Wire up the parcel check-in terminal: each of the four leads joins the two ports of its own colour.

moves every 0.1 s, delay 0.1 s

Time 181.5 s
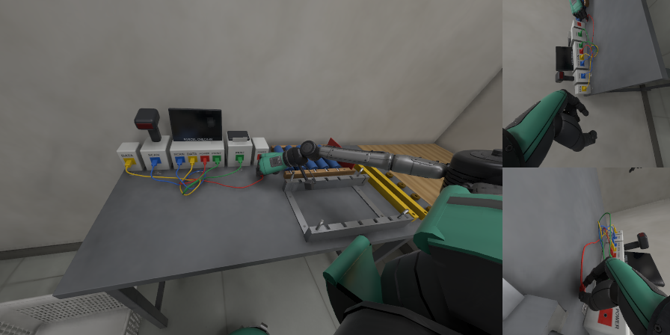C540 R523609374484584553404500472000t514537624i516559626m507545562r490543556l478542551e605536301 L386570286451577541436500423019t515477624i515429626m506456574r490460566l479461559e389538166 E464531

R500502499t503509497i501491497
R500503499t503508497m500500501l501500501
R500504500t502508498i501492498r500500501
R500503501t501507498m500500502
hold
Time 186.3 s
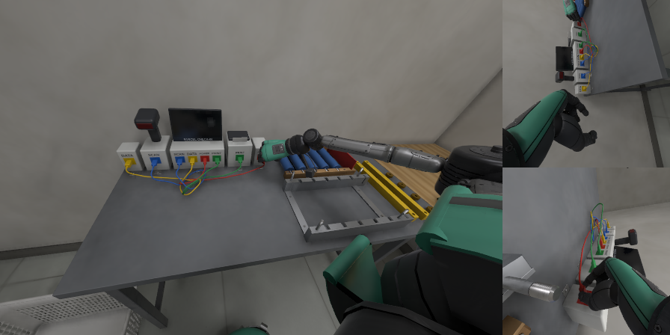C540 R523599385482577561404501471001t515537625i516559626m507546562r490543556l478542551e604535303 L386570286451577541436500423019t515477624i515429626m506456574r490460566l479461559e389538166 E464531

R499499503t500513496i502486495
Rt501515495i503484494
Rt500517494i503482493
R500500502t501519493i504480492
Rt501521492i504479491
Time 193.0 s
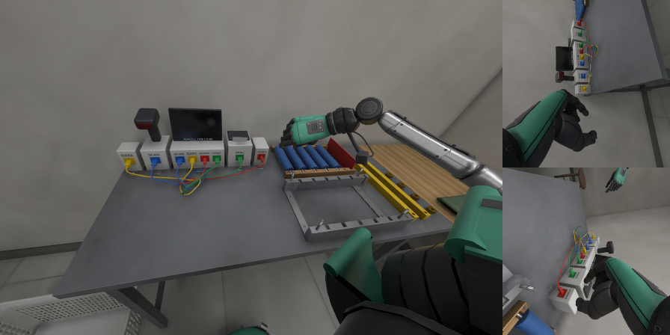C540 R538567364482577562404501472019t515523624i515571625m506543574r490540566l478540559e617541277 L386570286451577541436500423019t515477624i515429626m506456574r490460566l479461559e389538166 E464531

hold
hold
hold
hold
hold
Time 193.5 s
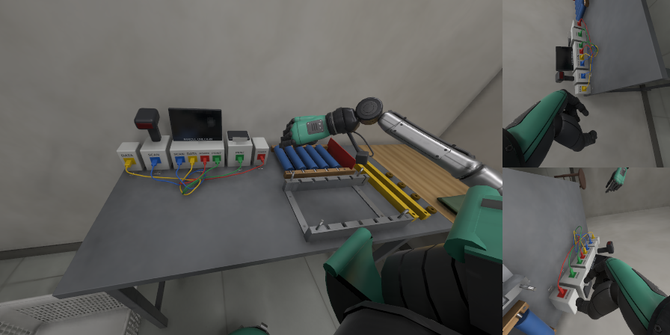C540 R538567364482577562404501472019t515523624i515571625m506543574r490540566l478540559e617541277 L386570286451577541436500423019t515477624i515429626m506456574r490460566l479461559e389538166 E464531

done
